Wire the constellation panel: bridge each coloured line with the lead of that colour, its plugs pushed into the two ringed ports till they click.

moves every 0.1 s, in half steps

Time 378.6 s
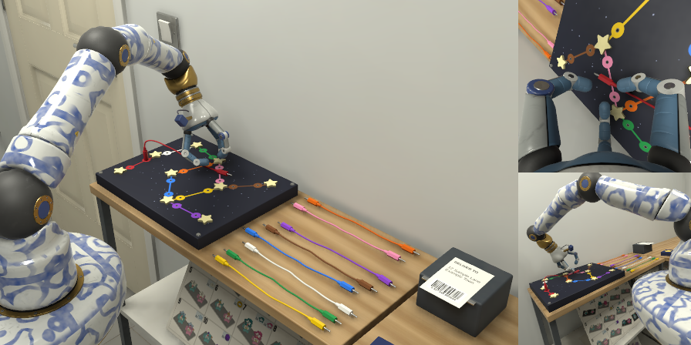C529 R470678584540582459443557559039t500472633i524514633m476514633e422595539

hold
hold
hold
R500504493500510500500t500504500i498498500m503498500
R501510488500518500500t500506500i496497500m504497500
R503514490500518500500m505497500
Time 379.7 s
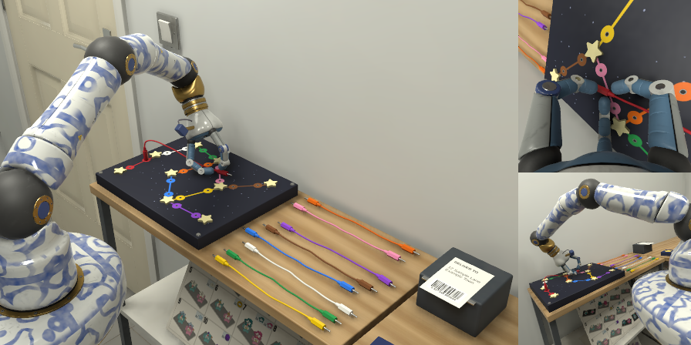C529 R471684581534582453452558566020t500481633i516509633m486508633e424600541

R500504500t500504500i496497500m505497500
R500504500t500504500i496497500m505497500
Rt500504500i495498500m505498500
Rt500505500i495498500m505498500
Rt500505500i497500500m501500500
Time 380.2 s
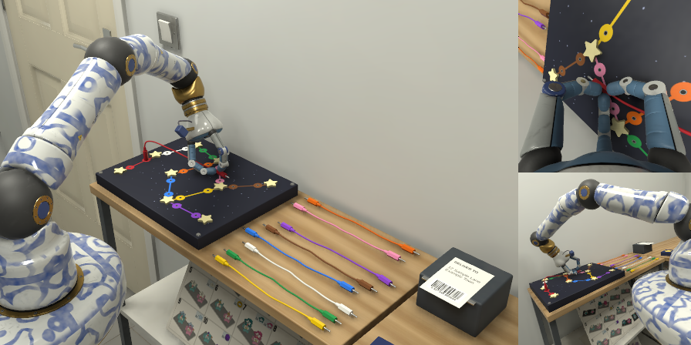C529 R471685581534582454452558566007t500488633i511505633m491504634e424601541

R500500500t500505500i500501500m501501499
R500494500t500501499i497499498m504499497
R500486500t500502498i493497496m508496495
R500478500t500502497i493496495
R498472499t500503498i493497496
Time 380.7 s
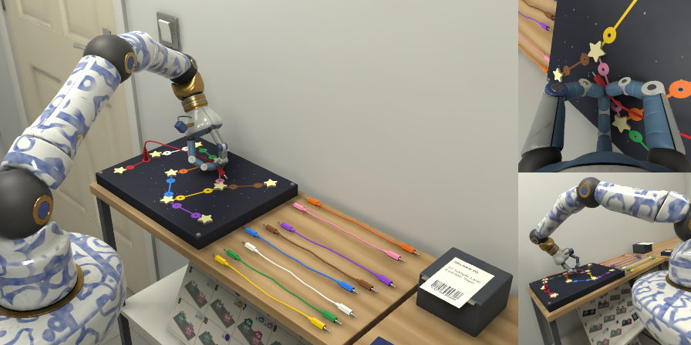C529 R471682581534582453452558566003t500490632i510504633m492504633e424599540

R500468500t500503498i492497495m508496495
R500468500t500503498m509496494
R501472498t500503498i491497494m510496493
R500480500t500504498i490496494
R500488500i489496493m511495492
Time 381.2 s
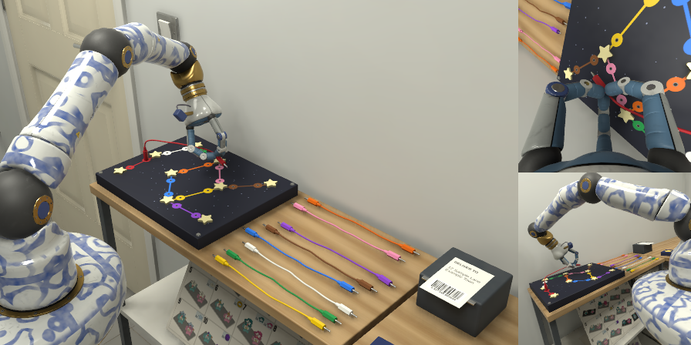C529 R471675581534582453452558566002t500492631i510504633m493503633e424596539

Rt500505497i489496492m512495491
Ri488495491m513494490
Rt500506496
hold
R498498499501500498500
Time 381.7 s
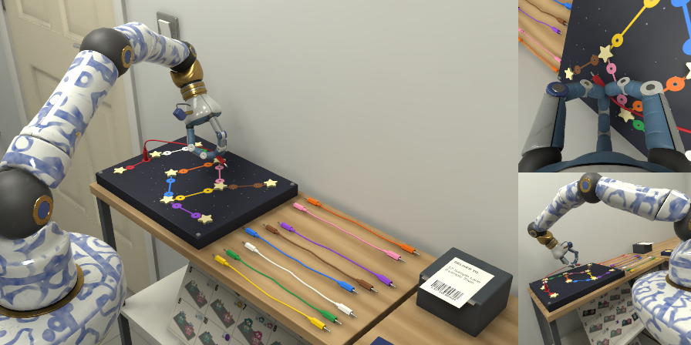C529 R470674581534582453452558566001t500492631i510503633m493503633e423596539

R494490501506508495500
R486478502512518487500
R473462503523532475500
R461450506536544465500
R442450507545556459500
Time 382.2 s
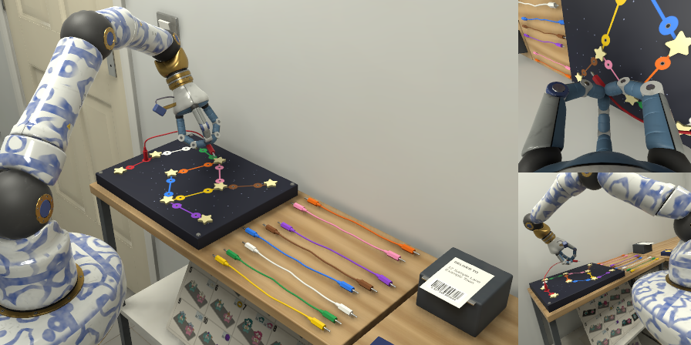C529 R464666583540583462485547587001t500492631i510503633m493503633e417587535

R430458510552562457500
R419474512555566459500
R410488513559566461500
R406496515561566465500
R406500515561564468500
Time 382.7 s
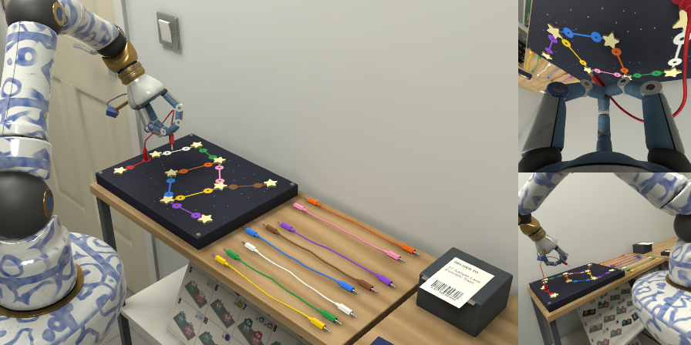C529 R441661587553582479548492587001t500492631i510503633m493503633e397575529

R408502514564564471500
R409504515566564475500
R415514514568562478500
R424526511568558483500
R445538507560550487500
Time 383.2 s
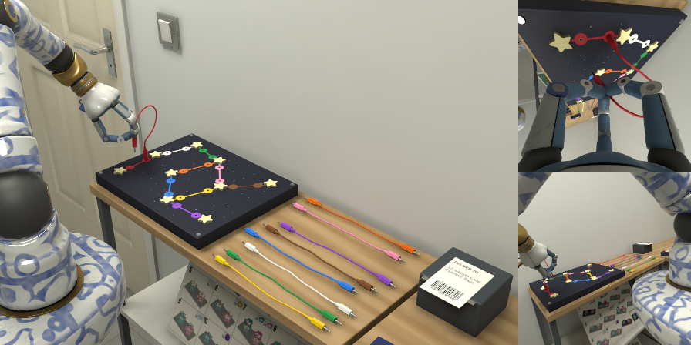C529 R421664591562578495575444535001t500492631i510503633m493503633e378574525

R465542504547540490500
R480538503530524493500
R492526501517512498500
R498512499
R501504498503502500500
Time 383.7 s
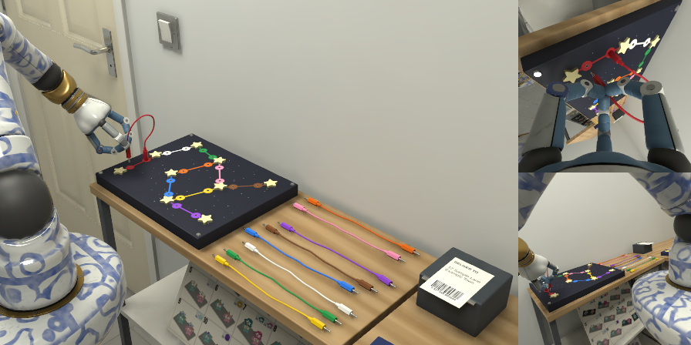C529 R416672592565576501576435503001t500492631i510503633m493503633e369578525

R500500500
hold
hold
R503504500500500503500
R503510500
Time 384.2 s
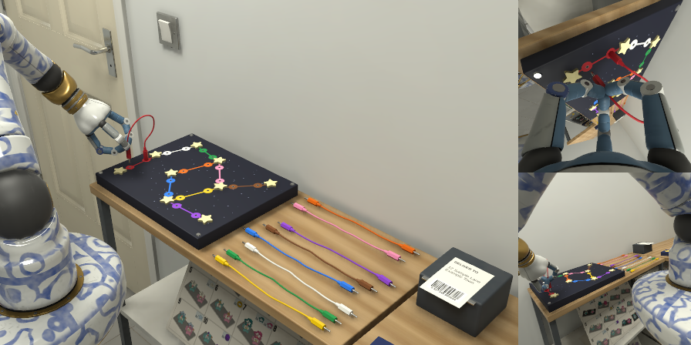C529 R416673592565576501576435503001t500492631i510503633m493503633e369578526

R503512500500500503500
R500514500
R500512500
R500510500
R500508500
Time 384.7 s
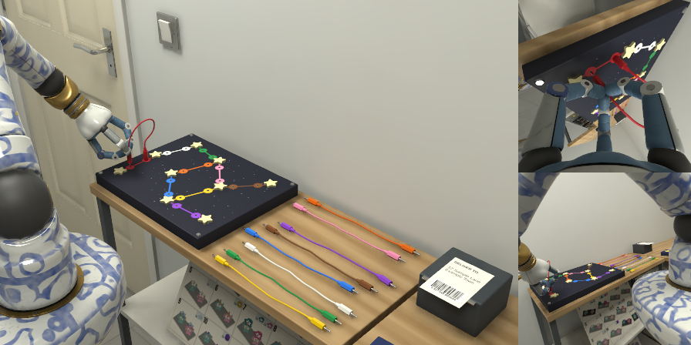C529 R416676592564577501577436503001t500492630i510503633m493503633e369579527

R501508498
hold
R500502500
hold
hold
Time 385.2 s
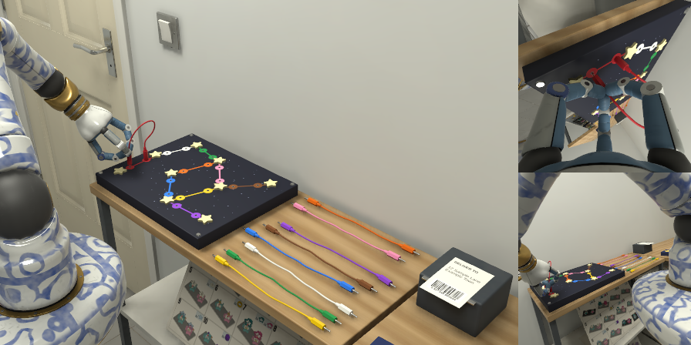C529 R416677592564577501577436502001t500492630i510504633m493503633e369579527

R500506500499500512500
R500510500499500524500
R503512500499500529500
R502512501500500527500
R500518500500500517500
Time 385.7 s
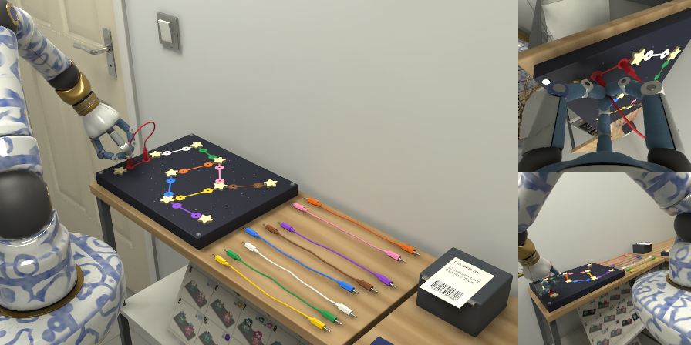C529 R416679592548587501587451502001t500493630i510504633m492504633e377576527

R500522500
R500524500
R501520498
hold
R503514500
R503506500
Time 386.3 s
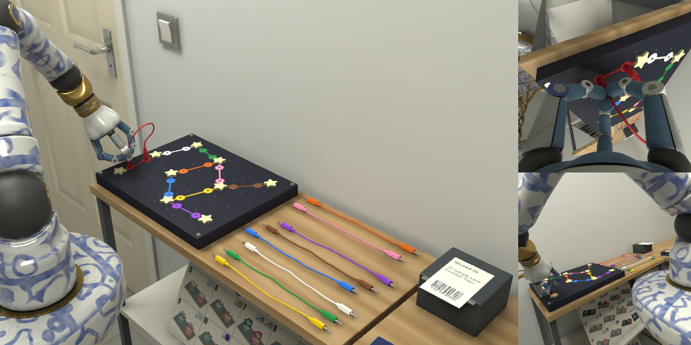C529 R415680592547588502588452502002t500494629i510505632m492505632e378576527

R503498500
R503496500
R501496498
hold
hold
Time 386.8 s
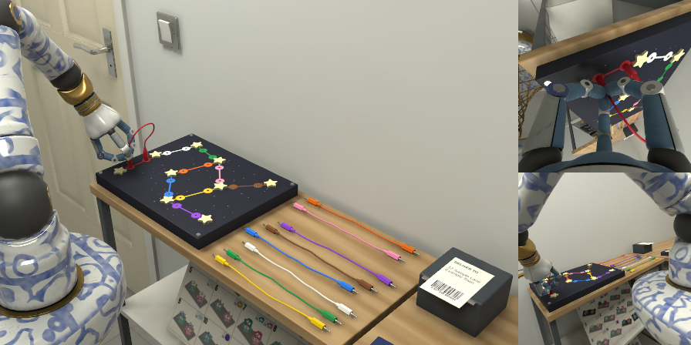C529 R415680592547588501588453503001t500492631i510503633m493503633e379575527

Rt500503498i490496493m510495492
R500496500t500494501i499502497m500501497
R498490499t500484502i510508499m488508499
R493484500t500480504i514511500m484511500
R484474498t500485502i514510501m484510501
R478460499500500503500t500493500i508505501m491506501
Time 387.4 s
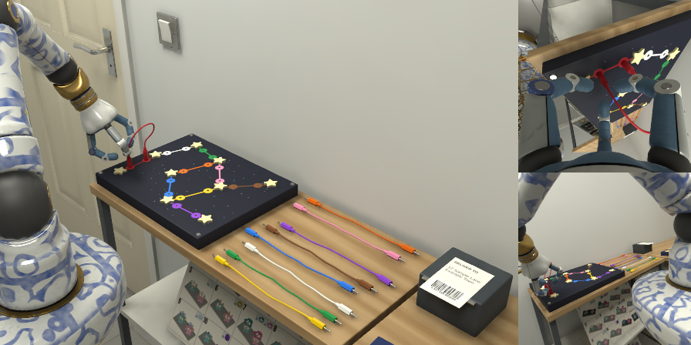C529 R413675592547588501588453503036t500473634i522513632m478513632e378574525

R481436498505504506500
R487416498510508510500t500500499m499501500
R496402492516514515500
R509400484518518519500
R531416465519520522500
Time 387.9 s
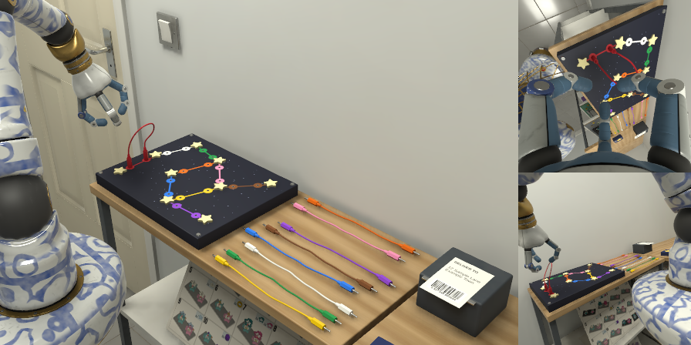C529 R411654590538592508592463490040t500472633i524514632m476514633e384562512

R549442447521520523500
R568468426521520523500
R577486413518520523500
R582496406515520524500
R585500406514520525500
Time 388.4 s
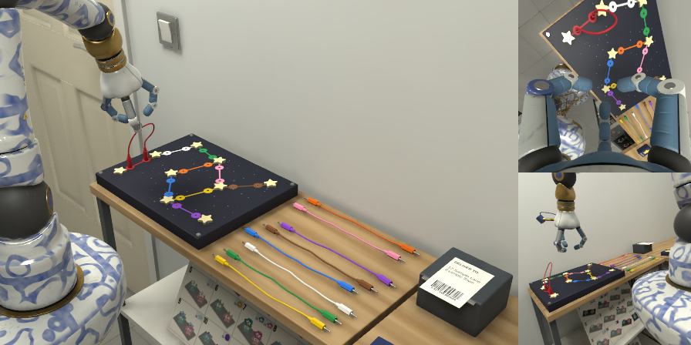C529 R430646568518596521593490466040t500472632i524514632m476514633e397551487

R585500406514518525500
R585500406514520525500
R582506406513520527500
R581514408511520528500
R579530414510518527500
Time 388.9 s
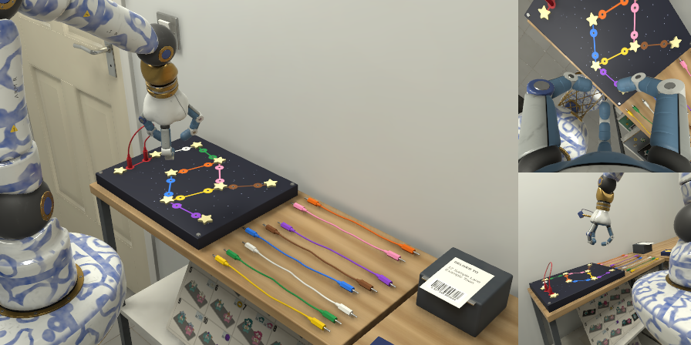C529 R452648543499595532585518450040t500472632i524514632m476514633e402549472

R575546419508518526500
R572562424507518528500
R570572425507520530500
R570578425506518529500e593546606
R568578426506518529500e613562589
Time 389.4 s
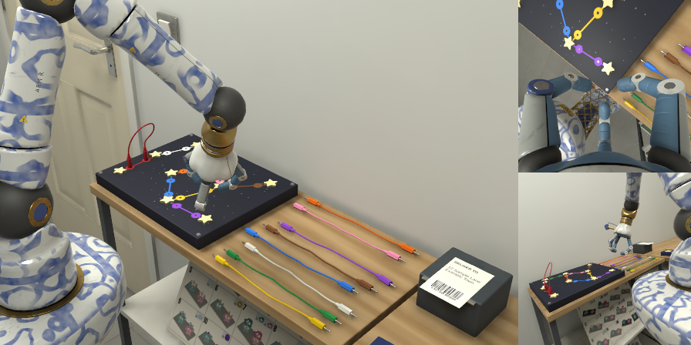C529 R470666522480589540566543439040t500472632i524514632m476514633e418555493

R565576429505516526500e625574563
R560576433504514525500
R549568444502512521500
R535558459501510516500
R518540476501506508500
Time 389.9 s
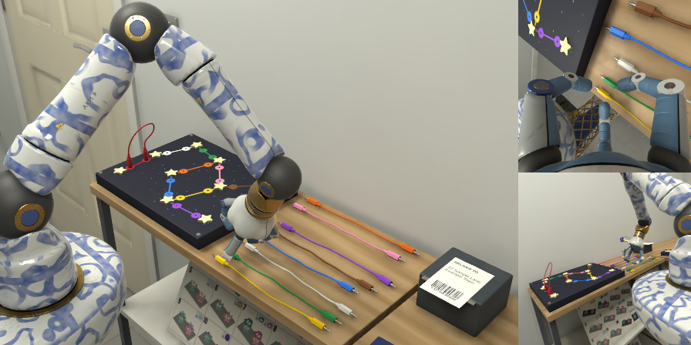C529 R482684507467582546549557434040t500472632i524514632m476514633e447575502

R508524489
R502510497500502500500
hold
hold
hold
R496506505497526500500t500505500i496498500m504497500
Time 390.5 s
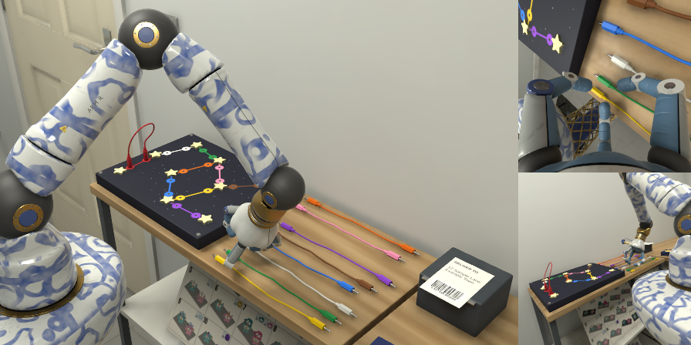C529 R483686507467582547548557433040t500472632i524514632m476514633e451578502

R492512507497550500500
R490516507500554500500t500505500i496498500m504497500
R494520505501544498500t500503500i496498500m504498500
R496522505500526500500t500502500i496498500m504498500
R499520504t500502500i496498500m504498500e506512509
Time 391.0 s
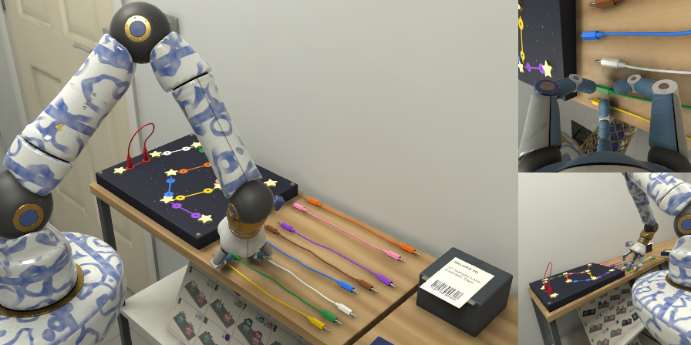C529 R481690509487582555519557420026t500478633i519511633m483509631e448574501

R499516504t500503500i496497500m503499501e507514510
R499512504t500504500i496497500m502500502
R499510502t500504500i496497500m502501503
Rt500504500i496498500m502501503
Rt500504500i496498500m502502504
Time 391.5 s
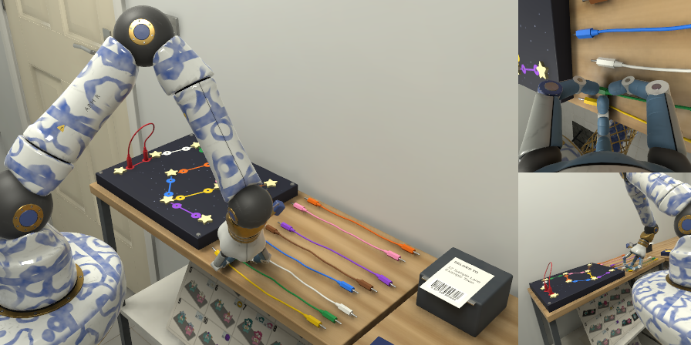C529 R481692508487582555518557420012t500483633i513507632m489504630e449576502

R499506504t500505500i496499500m502501503
Rt500505500i496499500m498503502
R498502503t500505500i496499500
R499496502t500501499i498501499m501500500
R499490502t500503498i495498497m505498498
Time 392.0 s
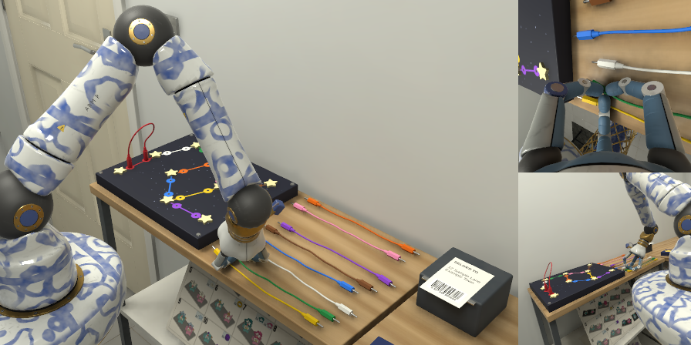C529 R481692509487582555518557420006t500489633i510505633m490505632e449576502

R500480500t500503498m506497498
R500472500t500503498i495498497m507497497
R500468500t500503498i494498496m507497496
R500468500i493497495m507497495
R500472500t500503499i492497495m508496495
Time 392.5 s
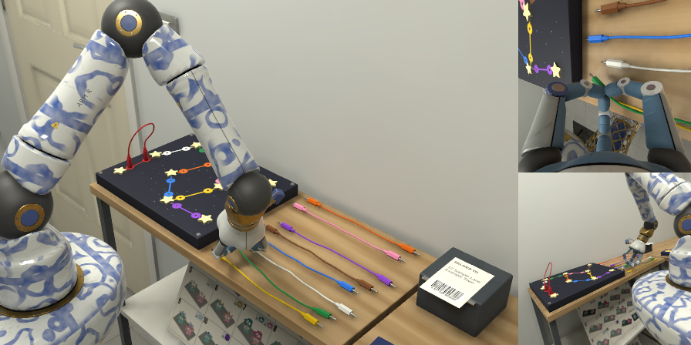C529 R481686509487582555518557420002t500492630i509504632m492504632e444571500

R500480500
R500488500
R500496500
Rt500503498i491497494
hold
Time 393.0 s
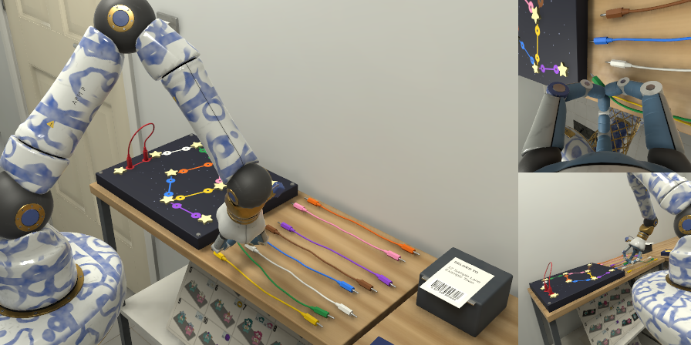C529 R481683509487582555518557420001t500493630i509503632m492504632e442570499

hold
R497490508499498494500
R490478517494494488500
R481458533488490479500
R474442545483488472500
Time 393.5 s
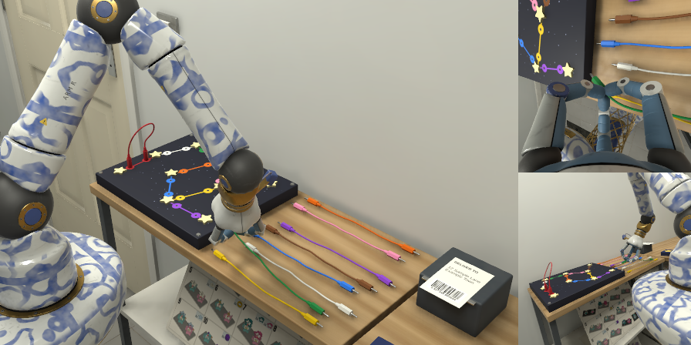C529 R480678513492585551526552418001t500493630i509503632m492504632e434564499

R467430555478486466500
R465424561475482464500
R462430564472480464500m509496494
R460442570471480466500
R458458581469482467500t500504498i490496493m510496493
